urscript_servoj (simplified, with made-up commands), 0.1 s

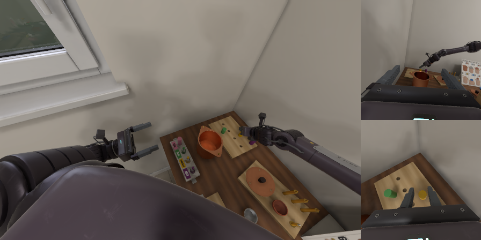R joints 69 46 -97 88 -25 -25 -82, 635 -162 89, 62 21 -75, 32 -95 0, 35. L joints -53 3 49 137 -67 38 -154, 291 229 286, 73 -69 4, -69 -72 11, 110. Torso joints 794. Base. Camera 122 30 697, 55 25 -80, 41 -91 0
right: servoj([1.2029, 0.7980, -1.6905, 1.5426, -0.4343, -0.4363, -1.4374])
right: rq_move(173)
left: servoj([-0.9276, 0.0509, 0.8620, 2.3928, -1.1724, 0.6554, -2.6864])
left: rq_move(0)
set_torso([0.794])
set_base([0.000, 0.000, 0.0000])

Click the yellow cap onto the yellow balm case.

right: servoj([1.2005, 0.7993, -1.6916, 1.5327, -0.4284, -0.4279, -1.4444])
set_base([0.000, 0.000, 0.0001])
